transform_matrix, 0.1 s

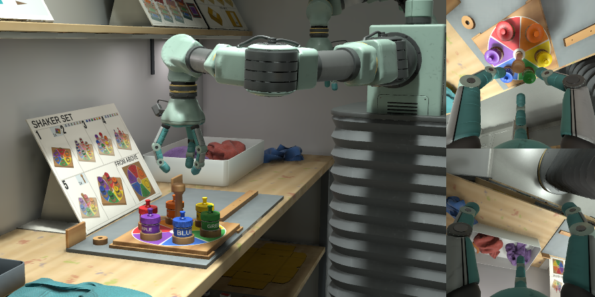R 409 -324 306, 0 0 -100, 0 100 0, 142, tips 0 -82 147, 71 41 147, -71 41 147. L 406 462 176, 1 0 -100, 23 -97 0, 59, tips 0 37 146, 32 -18 147, -33 -18 147. Base. Camera -368 1642 447, 49 -86 -16, -87 -50 0
right matrix: -1.000 0.002 -0.001 0.409 0.002 1.000 0.000 -0.324 0.001 0.000 -1.000 0.306; gripper: 0.142; thumb: 0.000 -0.082 0.147; index: 0.071 0.041 0.147; middle: -0.071 0.041 0.147
left matrix: 0.973 0.231 0.008 0.406 0.231 -0.973 0.000 0.462 0.008 0.001 -1.000 0.176; gripper: 0.059; thumb: 0.000 0.037 0.146; index: 0.032 -0.018 0.147; middle: -0.033 -0.018 0.147
base: 0.000 0.000 0.000

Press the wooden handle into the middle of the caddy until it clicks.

right matrix: -1.000 0.002 -0.001 0.408 0.002 1.000 0.001 -0.324 0.001 0.001 -1.000 0.306
left matrix: 0.975 0.222 -0.005 0.373 0.222 -0.975 0.003 0.456 -0.004 -0.004 -1.000 0.217; gripper: 0.060; thumb: 0.000 0.038 0.146; index: 0.033 -0.019 0.147; middle: -0.033 -0.019 0.147
